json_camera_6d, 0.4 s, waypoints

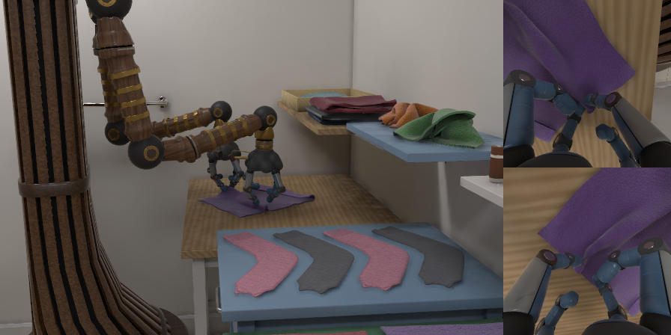R 39 109 1949, -2 96 26, 77 -15 62, 37, tips 0 -27 177, 34 0 132, 0 30 179, -34 0 133. L -95 74 2122, 6 99 15, -78 14 -62, 4, tips 0 7 177, 35 0 132, 0 -17 181, -34 0 132. Camera 1282, -1 -98 -20
{"right": {"position": [0.039, 0.109, 1.949], "rotation": [-0.636, -0.214, 0.741, 0.771, -0.153, 0.618], "gripper": 0.037, "thumb": [0.000, -0.027, 0.177], "index": [0.034, 0.000, 0.132], "middle": [0.000, 0.030, 0.179], "ring": [-0.034, 0.000, 0.133]}, "left": {"position": [-0.095, 0.074, 2.122], "rotation": [0.628, 0.078, -0.774, -0.776, 0.143, -0.615], "gripper": 0.004, "thumb": [0.000, 0.007, 0.177], "index": [0.035, 0.000, 0.132], "middle": [0.000, -0.017, 0.181], "ring": [-0.034, 0.000, 0.132]}}

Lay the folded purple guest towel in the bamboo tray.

{"right": {"position": [0.037, 0.119, 1.944], "rotation": [-0.628, -0.221, 0.746, 0.778, -0.154, 0.609], "gripper": 0.037, "thumb": [0.000, -0.027, 0.177], "index": [0.034, 0.000, 0.132], "middle": [0.000, 0.029, 0.179], "ring": [-0.034, 0.000, 0.133]}, "left": {"position": [-0.094, 0.075, 2.122], "rotation": [0.628, 0.078, -0.774, -0.775, 0.142, -0.615], "gripper": 0.001, "thumb": [0.000, 0.004, 0.175], "index": [0.034, 0.000, 0.132], "middle": [0.000, -0.007, 0.176], "ring": [-0.034, 0.000, 0.132]}}
